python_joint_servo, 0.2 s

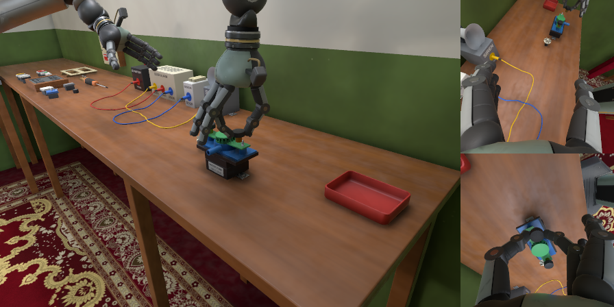R joints 125 28 -127 105 -64 30 -4, 509 -159 118, -8 2 -100, -97 23 8, 19, tips 0 -20 145, 23 78 145, 0 17 146, -23 80 145. L joints 20 81 -4 109 -69 37 147, 485 319 190, 24 -77 -59, -93 -37 9, 126, tips 0 76 145, 23 -74 147, 0 -74 147, -23 -74 147. Torso joints 613. Base. Camera 198 -604 335, 49 75 -44, 82 -56 -5
right.servo_j([2.186, 0.480, -2.211, 1.829, -1.119, 0.521, -0.065])
right.gripper.move(0.019)
right.move_thumb(0.000, -0.020, 0.145)
right.move_index(0.023, 0.078, 0.145)
right.move_middle(0.000, 0.017, 0.146)
right.move_ring(-0.023, 0.080, 0.145)
left.servo_j([0.342, 1.419, -0.075, 1.894, -1.197, 0.642, 2.573])
left.gripper.move(0.126)
left.move_thumb(0.000, 0.076, 0.145)
left.move_index(0.023, -0.074, 0.147)
left.move_middle(0.000, -0.074, 0.147)
left.move_ring(-0.023, -0.074, 0.147)
torso.move(0.613)
base.move(0.000, 0.000, 0.000)

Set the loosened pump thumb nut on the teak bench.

right.servo_j([2.180, 0.567, -2.197, 1.926, -1.130, 0.463, 0.096])
right.gripper.move(0.004)
right.move_thumb(0.000, -0.007, 0.140)
right.move_middle(0.000, -0.002, 0.138)
